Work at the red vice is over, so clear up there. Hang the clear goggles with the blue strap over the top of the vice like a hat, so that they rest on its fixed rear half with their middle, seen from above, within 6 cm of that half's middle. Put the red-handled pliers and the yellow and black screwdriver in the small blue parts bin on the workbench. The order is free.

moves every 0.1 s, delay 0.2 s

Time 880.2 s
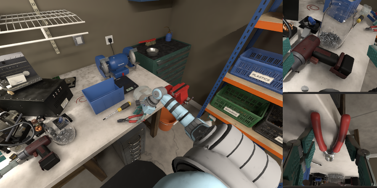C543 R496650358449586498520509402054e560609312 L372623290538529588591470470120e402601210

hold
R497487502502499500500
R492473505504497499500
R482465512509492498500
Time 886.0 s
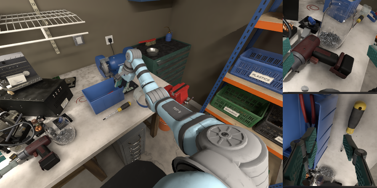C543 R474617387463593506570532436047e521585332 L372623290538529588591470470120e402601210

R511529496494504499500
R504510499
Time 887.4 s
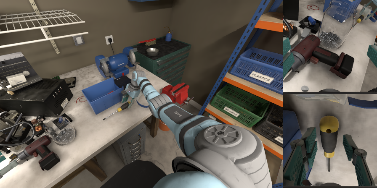C543 R478647384465594498563522425047e521590329 L372623290538529588591470471120e402601210

hold
R500500500501500500471
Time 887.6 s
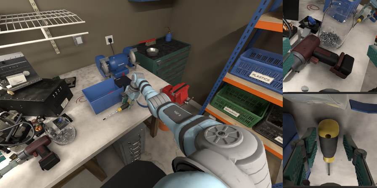C543 R477650384465594498563522425047e520589330 L372623290538529588591470471120e402601210

hold
hold
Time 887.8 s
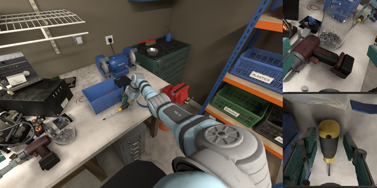C543 R477650384465594498563522425047e520590330 L372623290538529588591470471120e402601210

hold
hold
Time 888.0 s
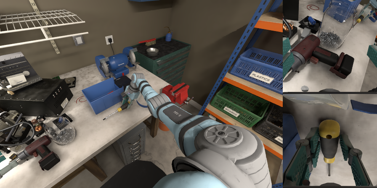C543 R477649384465594499563523426032e520590329 L372623290538529588591470470120e402601210

hold
R500486500
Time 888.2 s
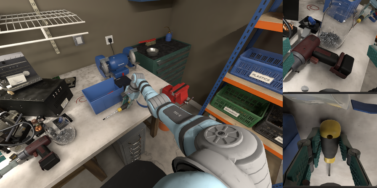C543 R477649384465594499563523426032e520590329 L372623290538529588591470470120e402601210

R499471501
R498459501501499500500
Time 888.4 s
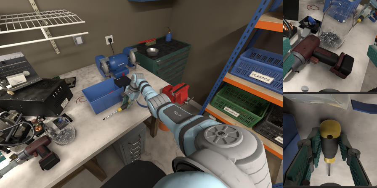C543 R477649384465594499563523426032e520590329 L372623290538529588591470470120e402601210

R497454501502498500500
R496450503503498501500
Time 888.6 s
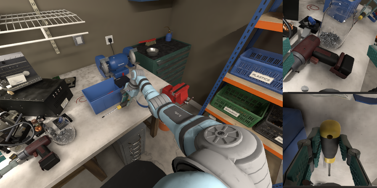C543 R477642384465594500563523426032e521590329 L372623290538529588591470470120e402601210

R494451504504497501500
R490456507506495501500
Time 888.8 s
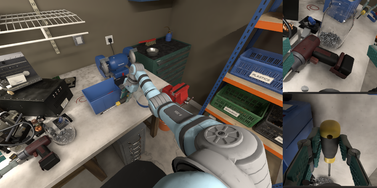C543 R476632385465594502564525427032e521590330 L372623290538529588591470470120e402601210

R486459511510493501500
R481463514514492501500
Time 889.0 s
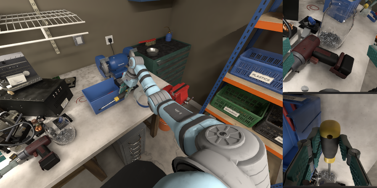C543 R474622386464593505565528430032e521587331 L372623290538529588591470470120e402601210

R476466517518490502500
R472471520522488503500
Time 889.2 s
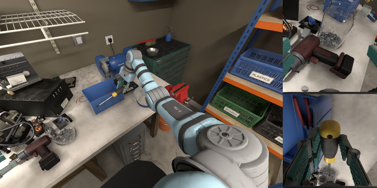C543 R471614388464593510569534436032e518583332 L372623290538529588591470470120e402601210

R469474522525486503500
R469476523526485503500
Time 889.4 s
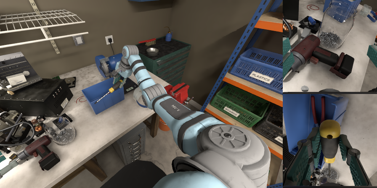C543 R466607392461590519573542447032e515580332 L372623290538529588591470471120e402601210

R469476523526485503500
R468476523526486503500
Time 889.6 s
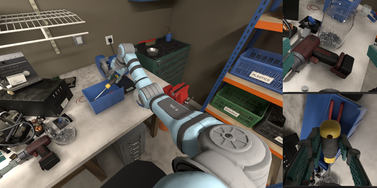C543 R459602397458585530578552464032e511578332 L372623290538529588591470471120e402601210

R470477522525486503500
R481485513516491503500
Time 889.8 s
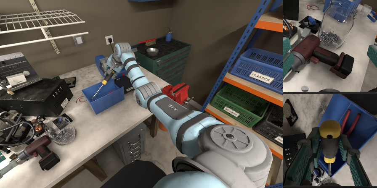C543 R453598402452578540580558482032e509576331 L372623290538529588591470471120e402601210

R493493505
hold
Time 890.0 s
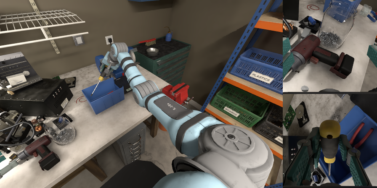C543 R447593406447571547580560500032e506574331 L372623290538529588591470471120e402601210

hold
hold
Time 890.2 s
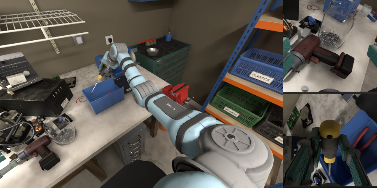C543 R446593407446569548579561502032e506574330 L372623290538529588591470471120e402601210

hold
R500514499
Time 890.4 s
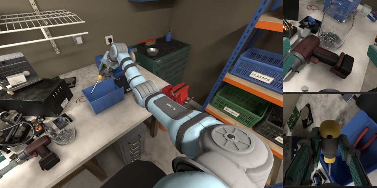C543 R446593407446569548579561502032e506574330 L372623290538529588591470470120e402601210

R499529499
R499539499
R500540500
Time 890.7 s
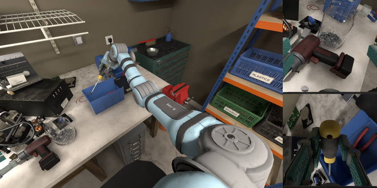C543 R446594407446569548579561501032e506575330 L372623290538529588591470470120e402601210

R501543499
R501542499
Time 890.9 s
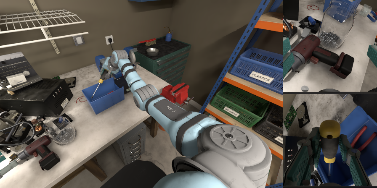C543 R446602407446569548579561502032e507579329 L372623290538529588591470470120e402601210

R501536499
R500529499
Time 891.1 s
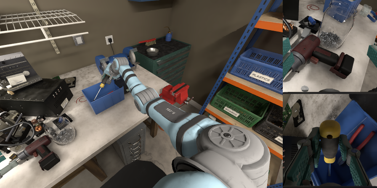C543 R446612407446569548579561502032e508582328 L372623290538529588591470471120e402601210

R500522499
R500516499500500500514
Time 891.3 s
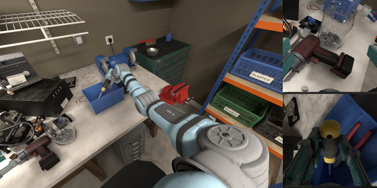C543 R446619407446569548579561502032e508584327 L372623290538529588591470471120e402601210

R501509499500500500512
hold
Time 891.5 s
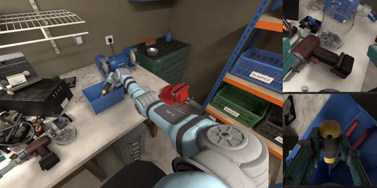C543 R446624407446569548579561502032e508585327 L372623290538529588591470471120e402601210

hold
hold
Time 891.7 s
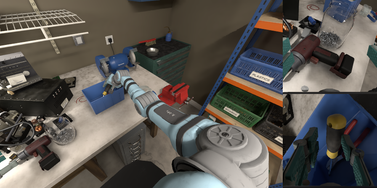C543 R446627406446568548579561502046e508585327 L372623290538529588591470471120e402601210

hold
R500488500
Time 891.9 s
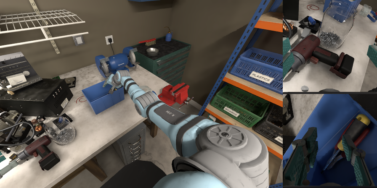C543 R446627406446569548579561502044e508585327 L372623290538529588591470470120e402601210

R500476500
R502471499501499499500
